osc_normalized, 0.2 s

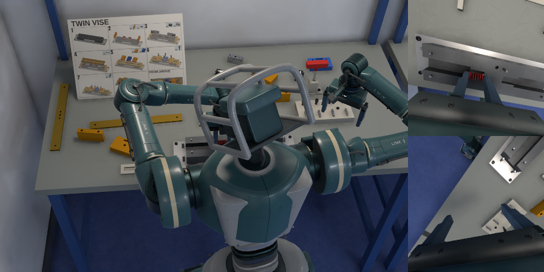R 307 -402 178, -1 0 -100, 73 68 -1, 110. L 388 -26 73, 2 0 -100, -18 -98 0, 33. Base. Camera -715 307 1409, 64 -16 -75, -24 -97 -1

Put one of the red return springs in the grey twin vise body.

[0.000, 0.000, 0.000, 0.000, 0.000, 0.000, -1.00, 0.000, -0.001, -0.032, 0.000, 0.000, 0.000, 0.58, 0.000, 0.000, 0.000]
